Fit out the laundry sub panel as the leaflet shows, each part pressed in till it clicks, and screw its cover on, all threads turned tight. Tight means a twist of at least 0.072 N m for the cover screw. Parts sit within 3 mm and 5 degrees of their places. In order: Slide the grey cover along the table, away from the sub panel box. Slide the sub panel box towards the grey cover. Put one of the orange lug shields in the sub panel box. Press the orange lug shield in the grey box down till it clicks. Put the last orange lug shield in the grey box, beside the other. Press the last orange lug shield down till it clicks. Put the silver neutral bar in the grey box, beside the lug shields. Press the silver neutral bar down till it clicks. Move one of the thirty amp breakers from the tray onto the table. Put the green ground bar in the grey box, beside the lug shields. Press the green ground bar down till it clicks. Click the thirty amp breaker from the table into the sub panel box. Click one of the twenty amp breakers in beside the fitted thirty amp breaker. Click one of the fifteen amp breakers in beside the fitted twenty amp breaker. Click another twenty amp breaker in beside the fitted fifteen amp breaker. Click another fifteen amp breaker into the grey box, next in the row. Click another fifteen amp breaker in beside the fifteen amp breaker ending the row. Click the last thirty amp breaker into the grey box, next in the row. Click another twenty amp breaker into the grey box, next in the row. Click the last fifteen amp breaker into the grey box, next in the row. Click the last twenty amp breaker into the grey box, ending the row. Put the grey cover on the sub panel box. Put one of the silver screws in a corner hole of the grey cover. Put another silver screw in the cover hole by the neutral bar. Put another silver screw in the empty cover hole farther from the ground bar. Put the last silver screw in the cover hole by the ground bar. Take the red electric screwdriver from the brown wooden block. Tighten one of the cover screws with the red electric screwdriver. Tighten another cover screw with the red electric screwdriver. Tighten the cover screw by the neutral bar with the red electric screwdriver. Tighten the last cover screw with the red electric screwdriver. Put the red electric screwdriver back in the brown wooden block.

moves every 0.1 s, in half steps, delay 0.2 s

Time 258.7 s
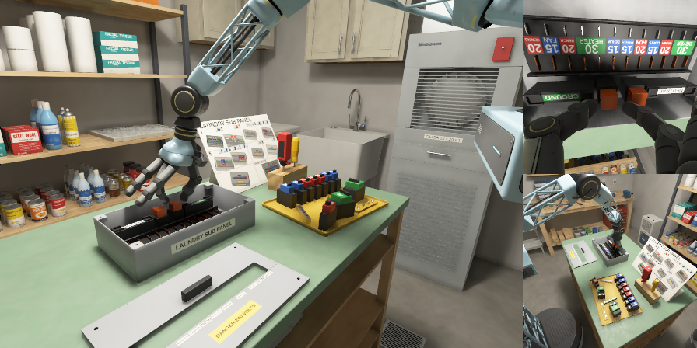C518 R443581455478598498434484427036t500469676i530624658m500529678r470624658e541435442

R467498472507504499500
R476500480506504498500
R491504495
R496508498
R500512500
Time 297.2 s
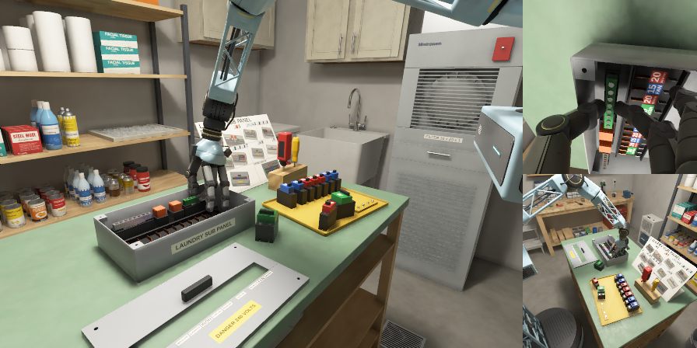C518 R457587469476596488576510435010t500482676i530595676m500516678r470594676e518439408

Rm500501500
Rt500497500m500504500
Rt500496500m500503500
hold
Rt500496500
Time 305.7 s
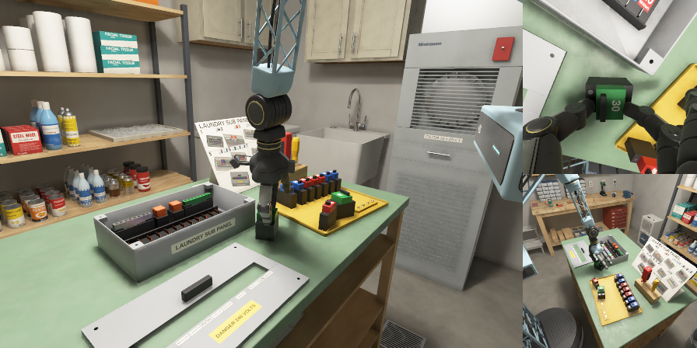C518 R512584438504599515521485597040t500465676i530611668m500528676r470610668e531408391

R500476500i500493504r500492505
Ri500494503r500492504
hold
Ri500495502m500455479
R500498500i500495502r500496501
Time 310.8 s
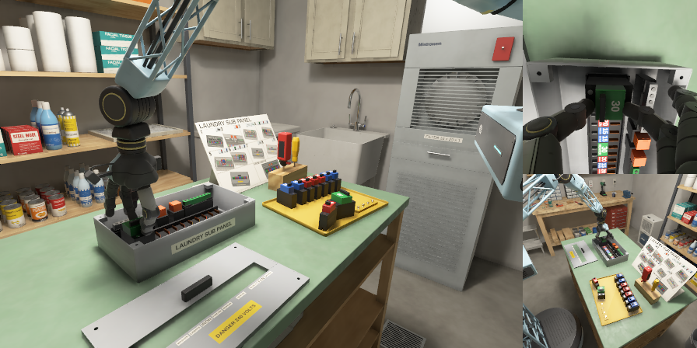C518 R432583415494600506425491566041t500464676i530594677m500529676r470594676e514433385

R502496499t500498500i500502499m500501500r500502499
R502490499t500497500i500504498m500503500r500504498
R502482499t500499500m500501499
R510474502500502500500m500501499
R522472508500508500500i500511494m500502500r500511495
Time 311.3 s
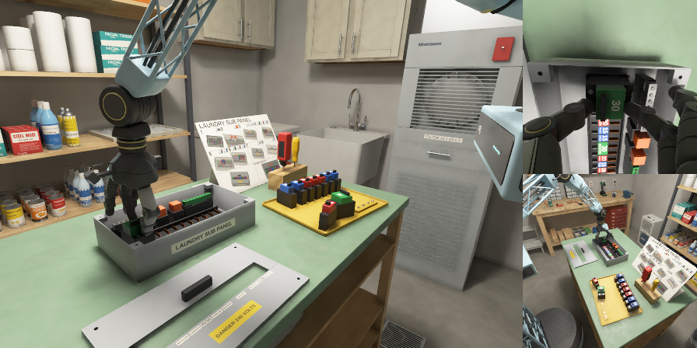C518 R432582414494600507425491566046t500462676i530596676m500532677r470596675e515431385

R548474518499516498500i500517490m500503501r500514492
R576480523499526498500i500516490m500503502r500520488
R602486533499534498500t500499500i500515489r500517488
R621492538500540497500i500512491m500502501r500513491
R629496542500542497500r500507494
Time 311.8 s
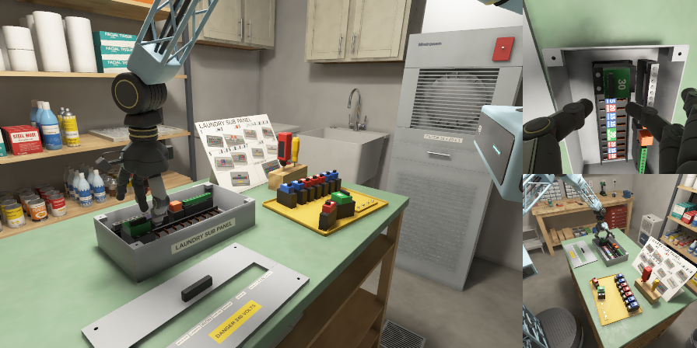C518 R447576419495600507437491577049t500462676i530615665m500535678r470617663e521420385

R631500541500542497500i500506496
R629500542502542499500r500502498
R629498542502544499500i500501499
R629498542500544497500
R629498542502542496500i500502498
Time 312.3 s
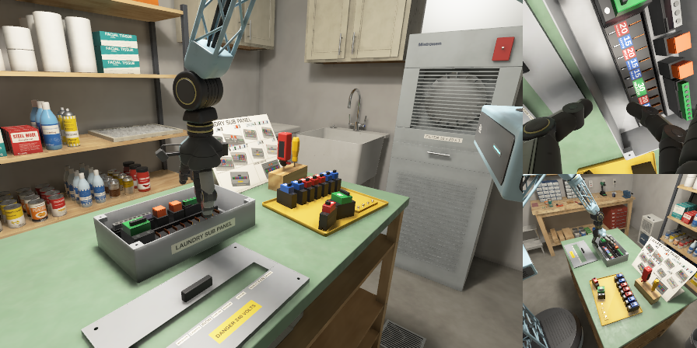C518 R476575428498600509466491594051t500462676i530624658m500536678r470624657e530408387

R627498542503542497500i500503497
R628500540503542497500
R629498542502542499500
R629500542503542497500
R629498542504542499500
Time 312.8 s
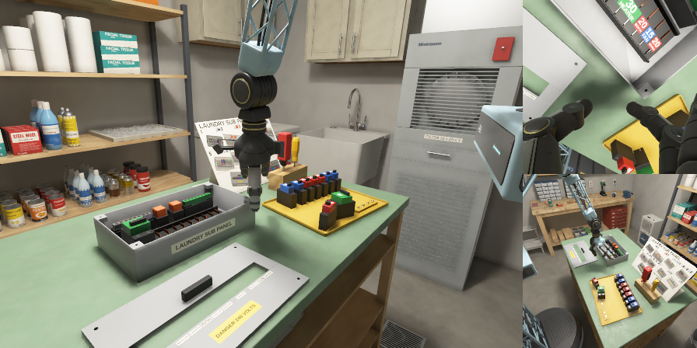C518 R509575438503599511503489599051t500462676i530622659m500536678r470625657e538401393

R627498539504542499500i500504496
R625498540504542499500
R620500539504540499500
R603502532504534499500
R580504525503526500500
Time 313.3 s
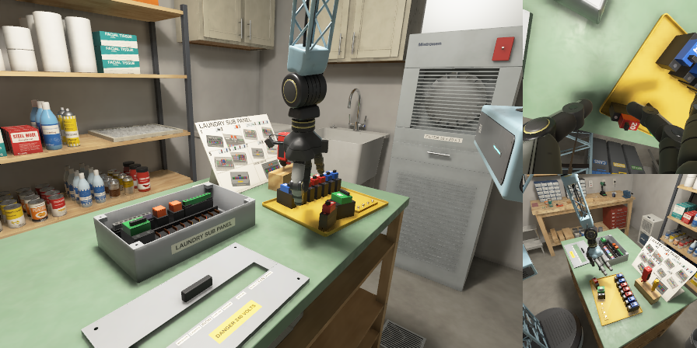C518 R541575449506599512539486591051t500462676i530622659m500536678r470625657e548396405

R552506517502516499500
R529508510502510499500
hold
hold
hold
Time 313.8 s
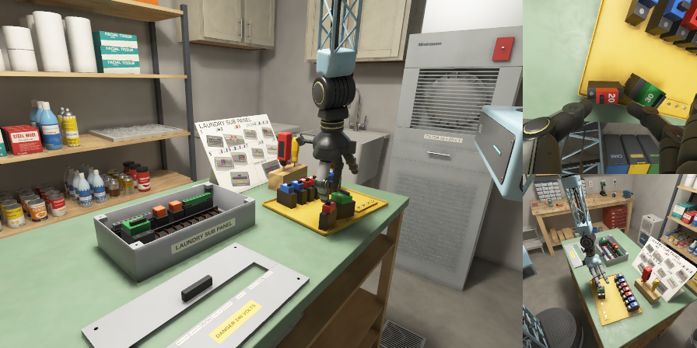C518 R556576454508599513555485582051t500462676i530622659m500536678r470625657e552396413

R499512498
R499526498
R499540498
R500544500
R500536497
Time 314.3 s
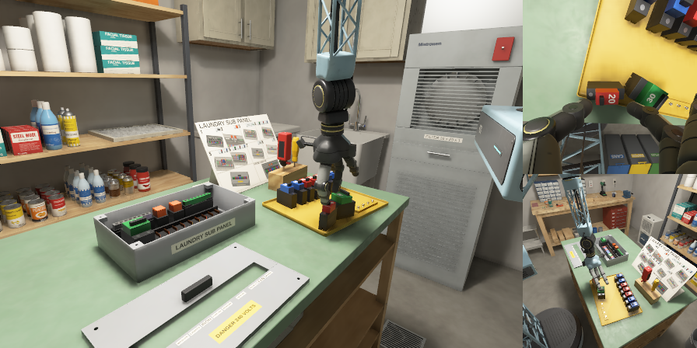C518 R556579453509599513555484582051t500462676i530622659m500536678r470625657e550400416

R500520500
R500508500
R500502500
hold
Rt500501500i500503498m500498500
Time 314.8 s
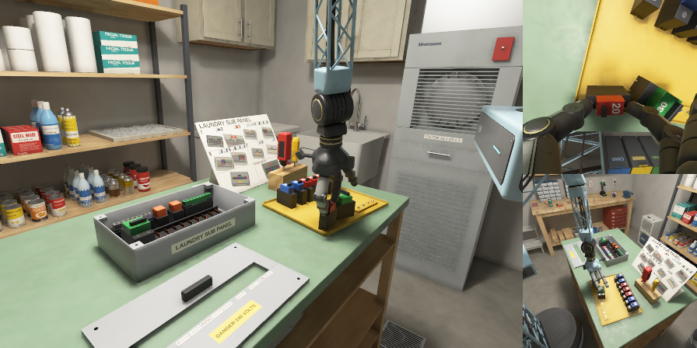C518 R556586453509599513555484582051t500462676i530622659m500536678r470625657e548404420

Rt500505500m500495500
Rt500508500m500492500
Rt500506500m500495500
Rt500499500m500499500
Rt500512496i500497503m500481494r500497503
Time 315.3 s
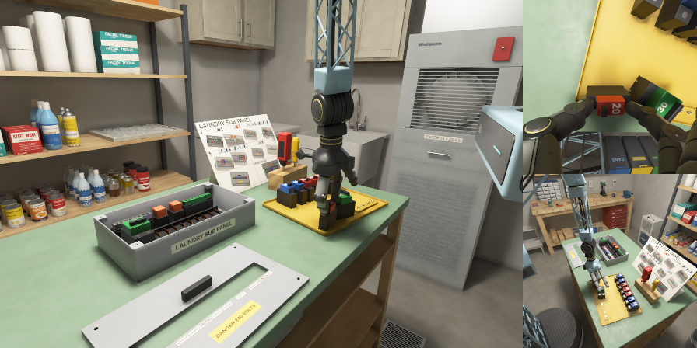C518 R556586453509599513555485582043t500465676i530624657m500532678r470625657e549404420

Rt500525491i500493506m500462484r500493506
Rt500536485m500450474
R500498500i500492506r500492506
R500484500t500537485i500492506m500453477r500492506
R500470500i500492506m500454479r500492506
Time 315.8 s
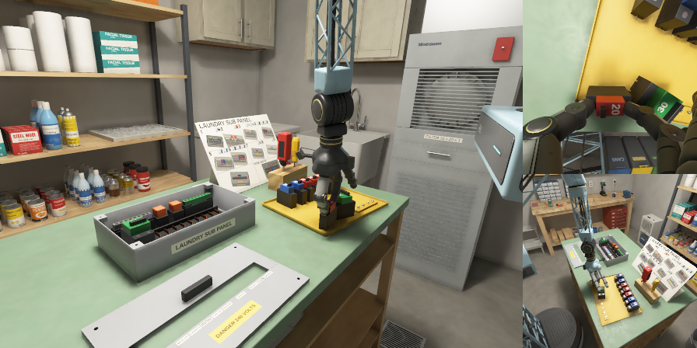C518 R556586453509599513555485582039t500465676i530618663m500528676r470618662e549404421

R500462500i500492505m500455479r500492505
R500464497i500492505r500492505
R500478500i500492505r500492505
R500492500i500492505r500492505
Ri500492504r500492505
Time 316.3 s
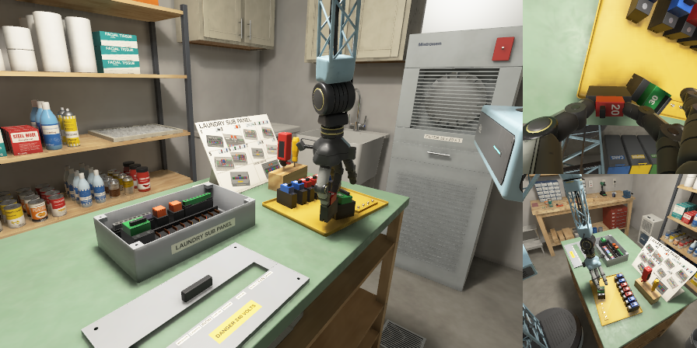C518 R556578453509599513555485582039t500465676i530605672m500528676r470605671e551398414

hold
hold
R499482498t500537484i500496502
R494462499500498500500
R479440494500492500500
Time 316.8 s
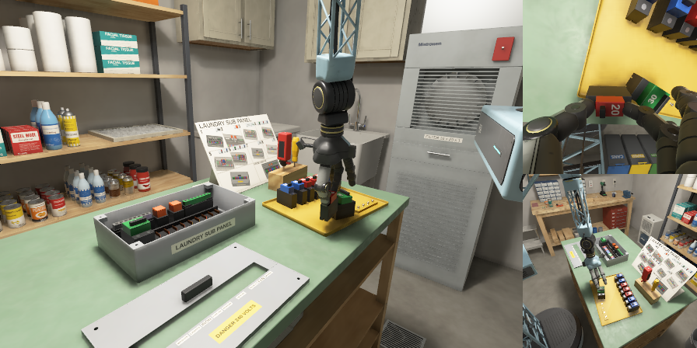C518 R556577453509599513555484582039t500465676i530597675m500528676r470598675e551397413

R459432487499484498500
R420444477496472498500
R388462470495462497500
R371484465495456497500
R367494464496454498500
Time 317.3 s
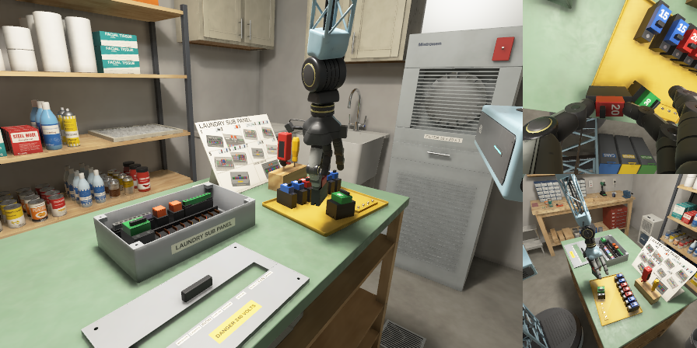C518 R542564449507599512539486591039t500465676i530595677m500528676r470598675e551390396

R369500465494454499500
R369500465496454501500
R369500465496454501500
R367500464496454501500
R369500465497454500500
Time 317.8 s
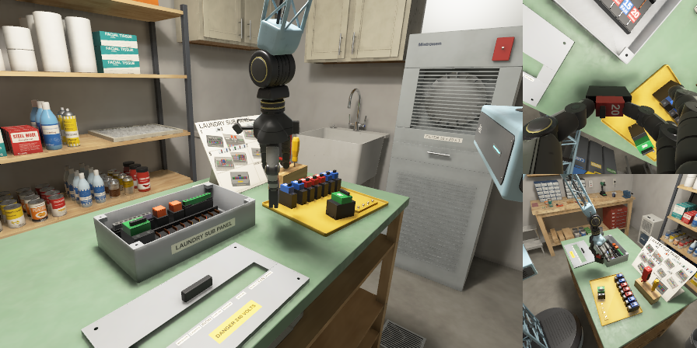C518 R508563441504599511499489599039t500465676i530595677m500528676r470598675e542395387

R369500465498454501500t500538484m500455480
R367498464497454503500
R367498464497454503500
R370498467497454503500
R370502464498454501500
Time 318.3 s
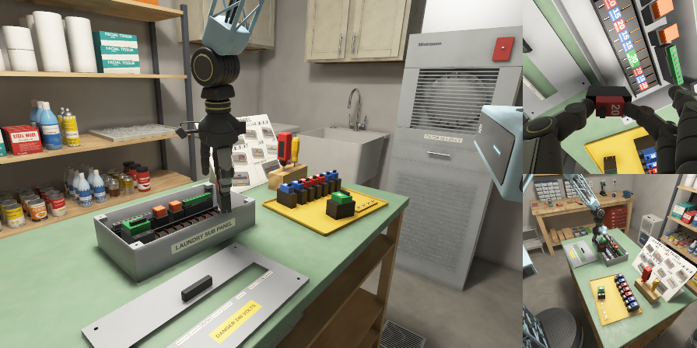C518 R471563431500600509456492589039t500465676i530595677m500528676r470598675e533403385

R370506464498454501500
R374516466498456501500
R400532475500464503500
R432546483500476503500
R468544492500488503500
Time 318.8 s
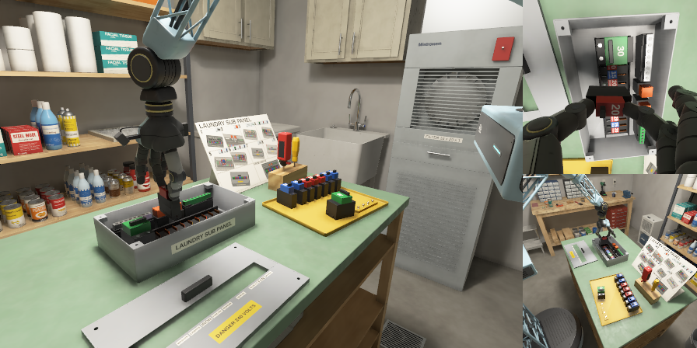C518 R442568423498600508427493568039t500465676i530595677m500528676r470598675e523418386

R489534499
R501518502
hold
hold
Rt500538483m500456481
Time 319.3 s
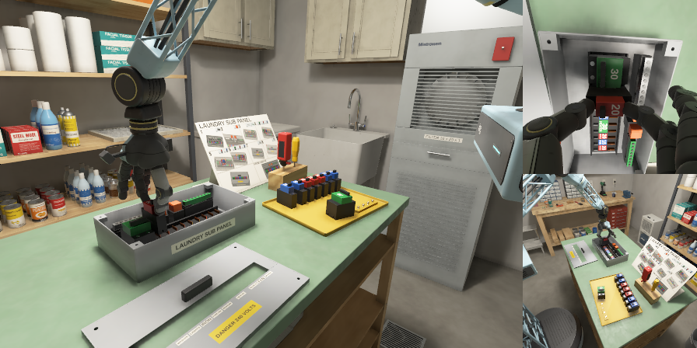C518 R439574422497600507425493566039t500465676i530595677m500528676r470598675e519425387

hold
R499506498500500503500
R496518495498500504500
R496526495
R496526495498500501500
R496522495
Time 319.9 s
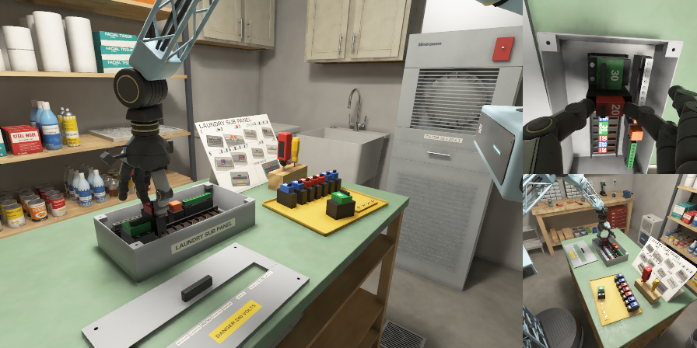C518 R438576421495600507425492566040t500465676i530595677m500528676r470598675e518426388

R497518497
R499516498
R502514499
R502514499
R501516502
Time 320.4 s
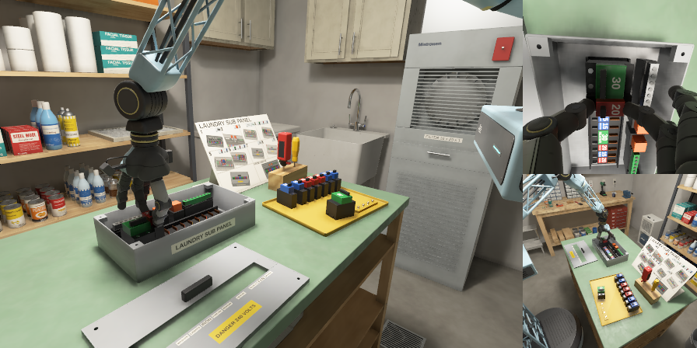C518 R438582421495600506425492566040t500465676i530595677m500528676r470598675e517429388

R501516502
R500522503
R500524503
Rt500536485m500453477
hold
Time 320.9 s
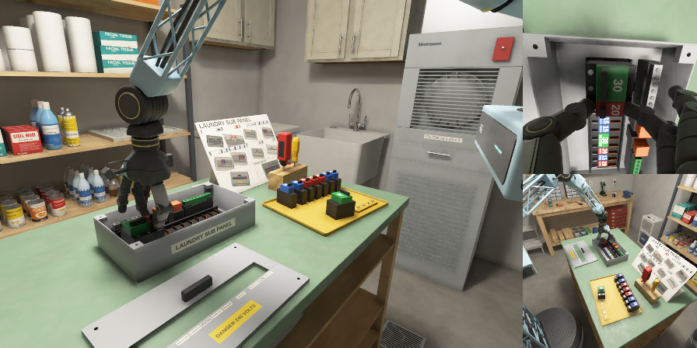C518 R438583421495600506425492566039t500465676i530595677m500528676r470598675e516431389

hold
hold
R502514499t500528491m500464486
R502508499t500510498m500487497
R502502499t500499500m500500501
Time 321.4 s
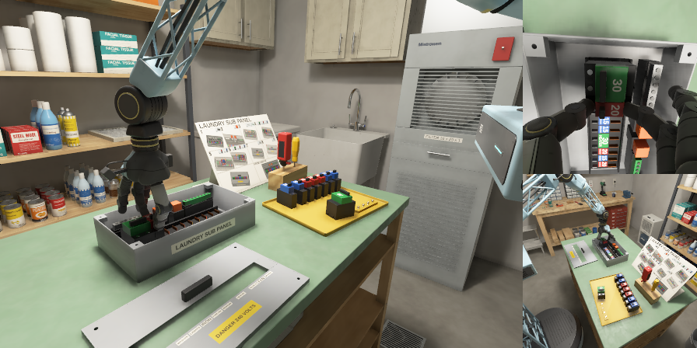C518 R438583421495600505425493566039t500465676i530595677m500527675r470598675e516431389

R502500499
R502498499t500499500m500501500
R502494499t500498500
R502488499t500497500m500502500
R503482500t500499500m500499499
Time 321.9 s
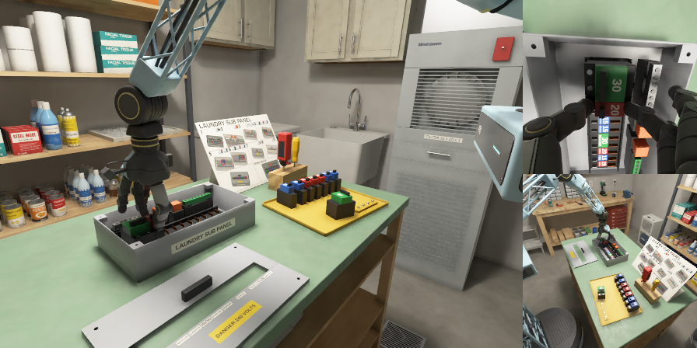C518 R438583421495600506425492566043t500464676i530595677m500530676r470598675e516430389

R508476507m500499499
R517472515i500507497m500501500r500506497
R539474533500502500500i500517491m500504502r500515491
R562478548500504500500i500521487m500505502r500519487
R585488567499504498500i500519487m500504502r500517488
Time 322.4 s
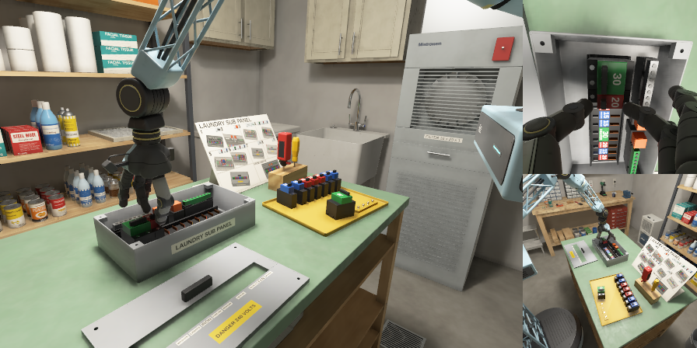C518 R441577423494600506425492566045t500462676i530601674m500531676r470604673e520424390

R597494578497504500500i500513490m500503501r500512491
R605500585496506498500i500510492r500508493
R607500584497506497500r500505496
R604498580499506498500t500499500
R606498579499506498500i500502498
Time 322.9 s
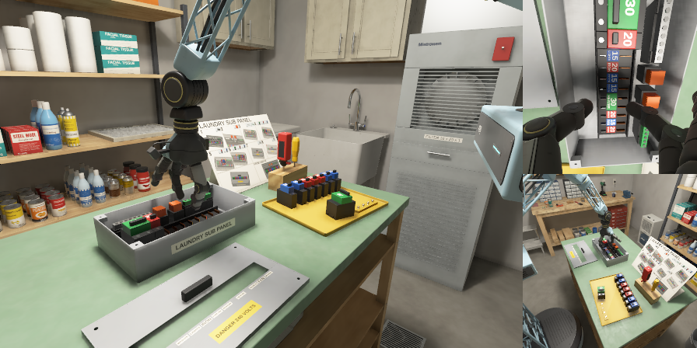C518 R465576442495600505428493569050t500462676i530623659m500535678r470621660e530415404

R605498582499506498500r500504496
R605500585499506498500r500503497
R604500583499504498500
R605498582497504497500r500504496
R605500582497506497500
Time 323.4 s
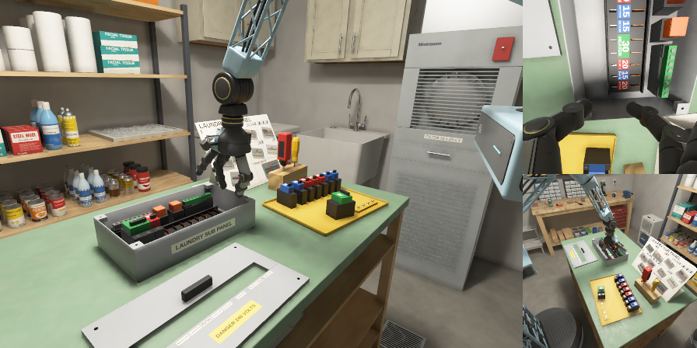C518 R489575461496600504431494572050t500462676i530624657m500535678r470622659e543409420

R602500582499506498500
R603500579499506498500
R599498577
R584502566499504498500
R564504551499504498500
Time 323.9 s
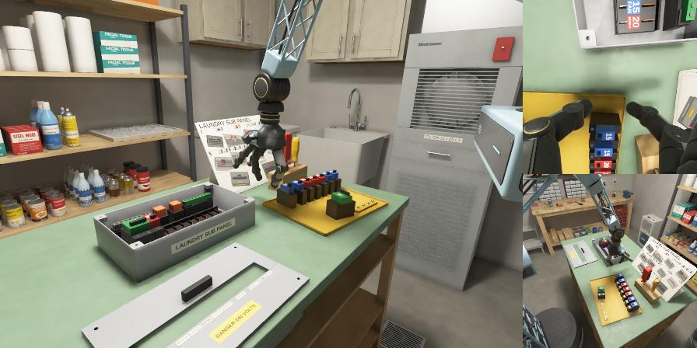C518 R516575481497600503434496575050t500462676i530625657m500535678r470622659e558407435

R541506531
R522506518
R508506507
hold
R500500500
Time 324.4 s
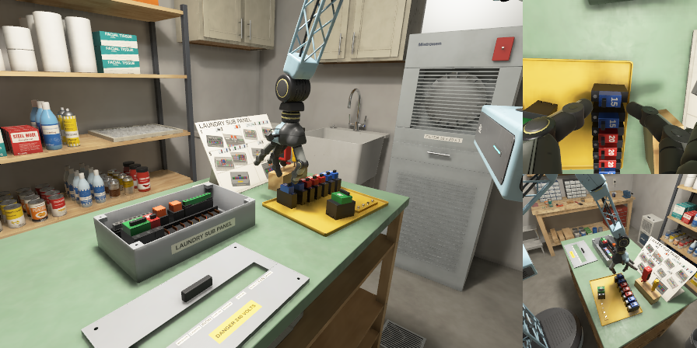C518 R528577491498600502436497577050t500462676i530625657m500535678r470622659e564408442

hold
hold
R501512502
R503524503
R504538502
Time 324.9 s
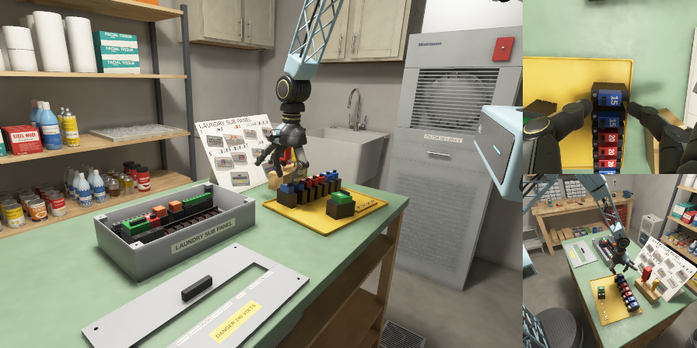C518 R528577491498600503436497577050t500462676i530625657m500535678r470622659e564408442

R501542502
R500534500
R500520500
hold
R500502500
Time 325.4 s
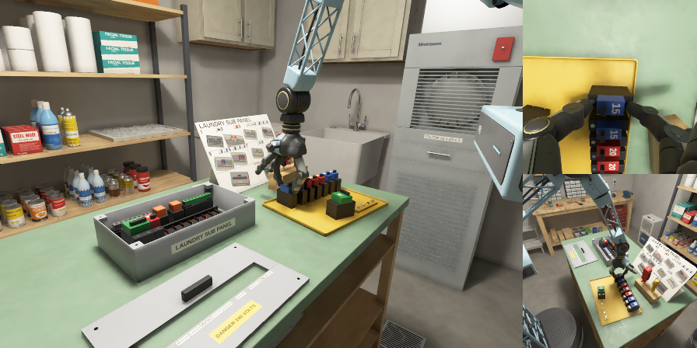C518 R529586491498600502436497577050t500461676i530625657m500535678r470622659e562414446

Rt500502500m500498500r500503498
Rt500505500m500495500
Rt500508500
Rt500505500m500495500
Rt500505500m500495500
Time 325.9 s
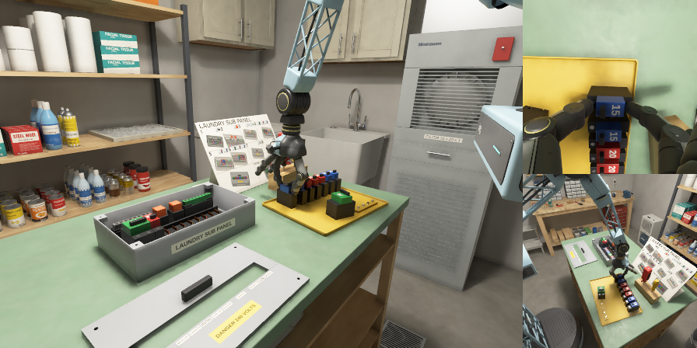C518 R529586491498600502436497577043t500465676i530625657m500532678r470624657e562414446

Rt500505500m500501500
Rt500512496i500497503m500482494r500497503
Rt500524491i500494505m500463484r500493506
R500496500t500532486i500493506m500450474r500493506
R500482500t500530487i500492506m500453476r500492506
R500468500i500492506m500453477r500492506
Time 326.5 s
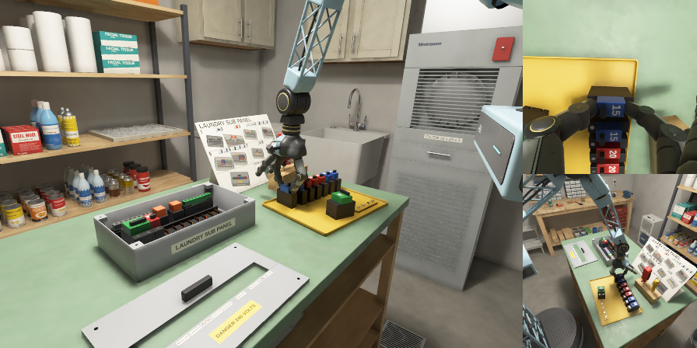C518 R529586491498600502436497577035t500471675i530619662m500529677r470619662e562414446

R500462500t500529488i500492506m500454478r500492506
R500464500i500492505m500455478r500492505
R500478500t500528489i500492505m500455479r500492505
Ri500492505r500492505
Ri500492505m500456479r500492505
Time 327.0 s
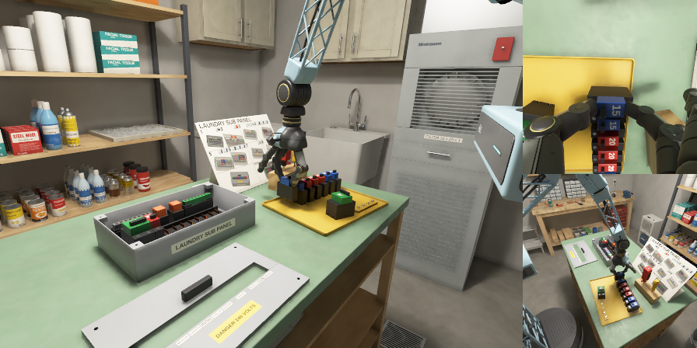C518 R528578491498600503436496577035t500471675i530608669m500529677r470608669e564409442

Rt500527489i500492505r500492504
Ri500493504m500456480
R500490500
R499474498r500496502
R491452492
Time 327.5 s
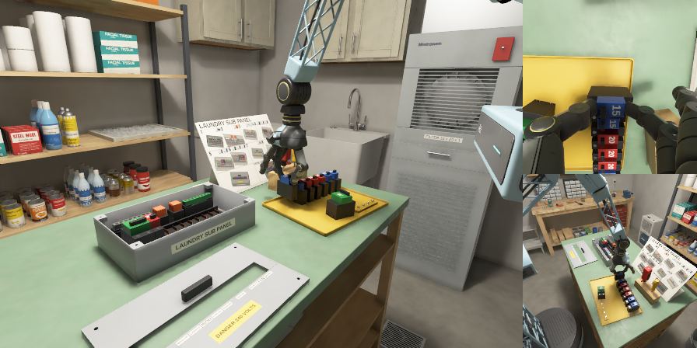C518 R529578491498600502436497577035t500471675i530598675m500529677r470598675e564409442

R476434480
R450434461500498500500
R422450439500496500500
R400474424500494500500
R392490418500494500500
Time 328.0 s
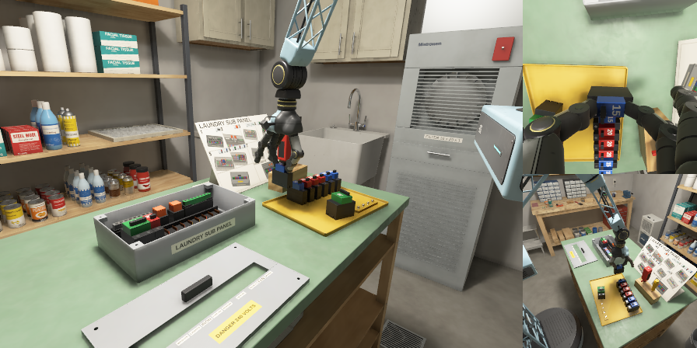C518 R519565484497600503435496576035t500471675i530597676m500529677r470595677e563400432

R391498416499494498500
R392498418500494500500
R392498418500494500500
R391498416500494500500e448518449
R392500415500492500500e450522451
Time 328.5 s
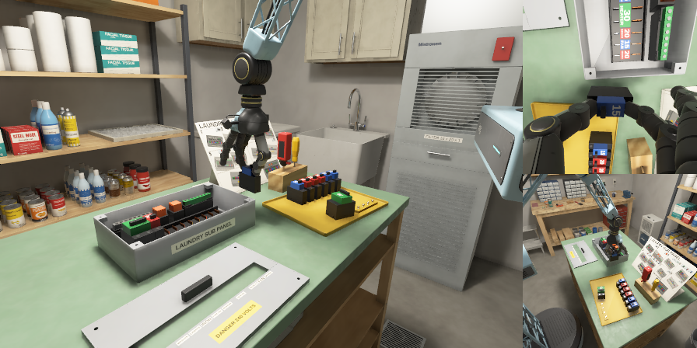C518 R492563464498600503431497572035t500471675i530597676m500529677r470595677e548402417

R392500418501492502500e450524448
R392498418501494502500e450526448
R392498418501494502500
R393504416500494500500
R393510416500494500500
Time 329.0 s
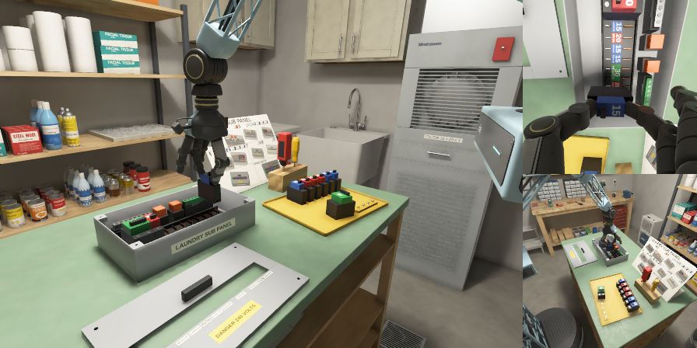C518 R464563443498600503427496568035t500471675i530597676m500529677r470595677e535409404

R408524428
R432542447500496503500
R462548472
R483542488
R496524498
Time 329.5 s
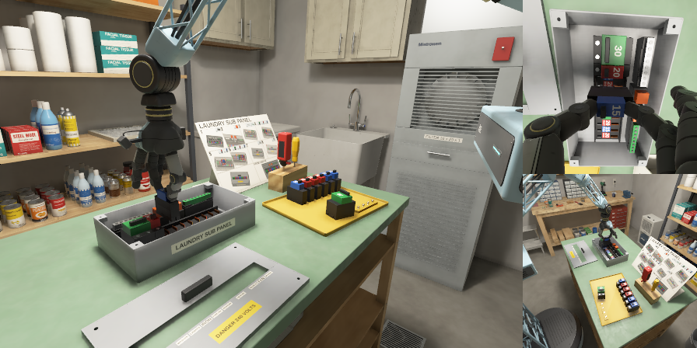C518 R444571427498600503425497566035t500471675i530597676m500529677r470595677e523421396

R503512500
hold
hold
hold
R497510497
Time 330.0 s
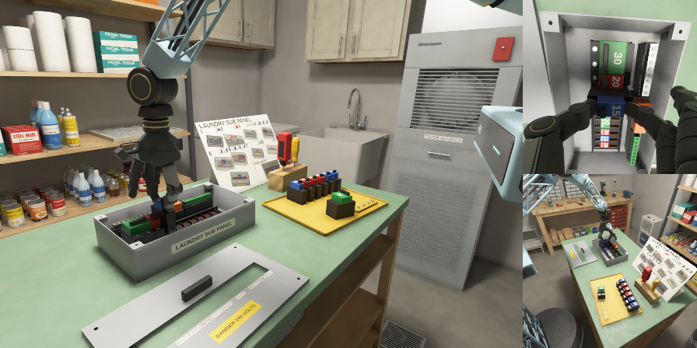C518 R443574427497600503425496566035t500471675i530597676m500529677r470595677e522423396

R495520494
R494528492
R493524495
R497520497
R499516498
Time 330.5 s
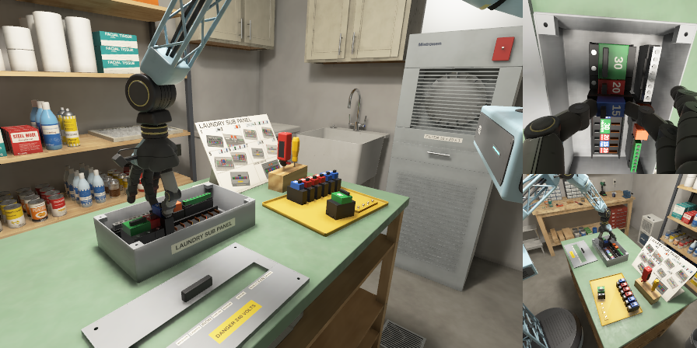C518 R442579425498600503425496566035t500471675i530597676m500529677r470595677e520427396

R500514500
R500514500
R500516500
R500518500
R501518502
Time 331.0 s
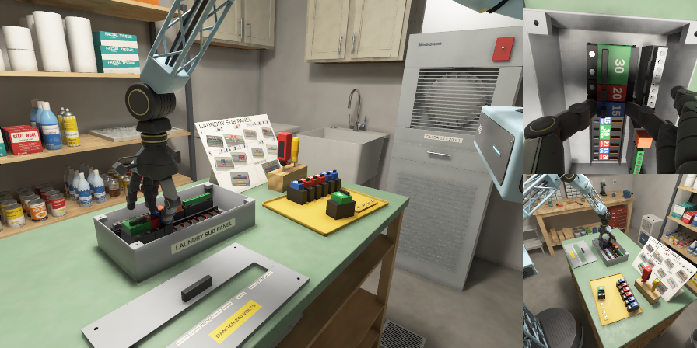C518 R442583425497600503425496566035t500471675i530597676m500529677r470595677e519430396

R501522502
R501522502t500528489i500499500m500455479
Rt500529488m500454478
Rt500530488i500499500m500453477
Rt500531487i500498500m500452476
hold
R501518502t500516495i500499500m500473491
R500510500t500499500i500502500m500499500
R500504500m500500501
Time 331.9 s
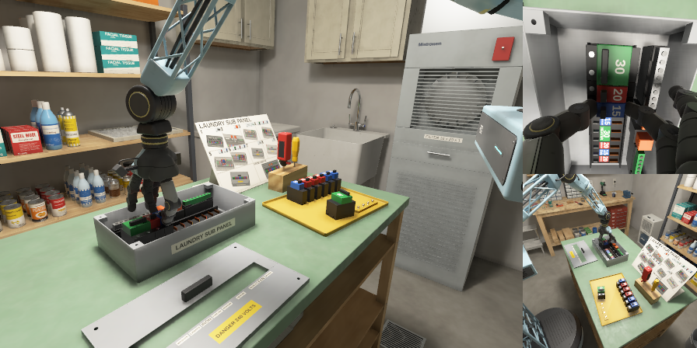C518 R442583425497600502425496566034t500471674i530594676m500529677r470595677e518430397

R502500499m500501500
R502498499t500499500
R500496500m500500499
R500492500t500495500i500501499m500503500r500502499
R500486500t500493501i500514492m500506500r500516491
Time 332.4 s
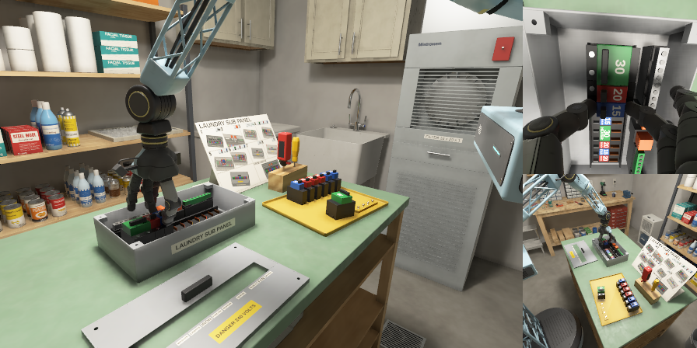C518 R442583425497600503425496566040t500469675i530596676m500532678r470595677e519430396

R505478503500498500500m500504500
R512472508500492500500t500497501i500516490r500517490
R525470521500480497500i500515490r500514490
R543476537500464497500i500513490r500513491
R563486552497448497500i500510492r500510492
